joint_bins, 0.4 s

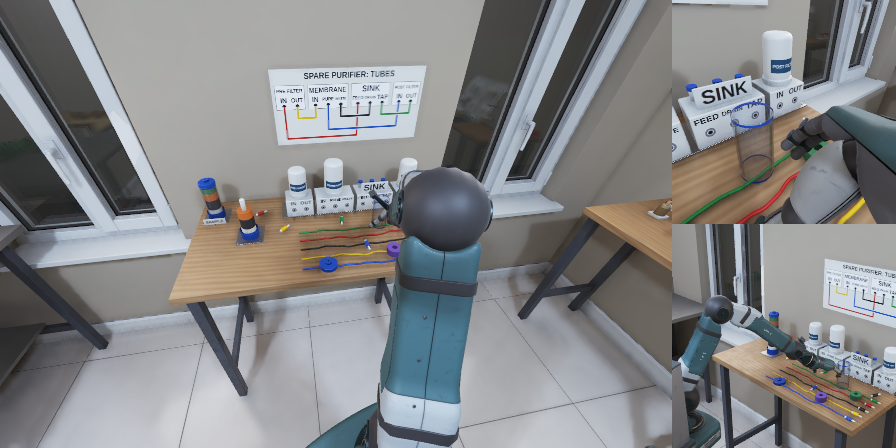R joints 36 20 112 -3 53, 577 -336 98, 60 15 -78, 24 -97 0, 83, tips 15 -2 124, 21 96 125, 4 95 125. Torso joints 492. Base. Camera 16 133 636, 70 -36 -62, -46 -89 0

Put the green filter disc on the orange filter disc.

155 146 112 124 130 220 128 128 128 128 128 128 128 128 128 128 128 128 128
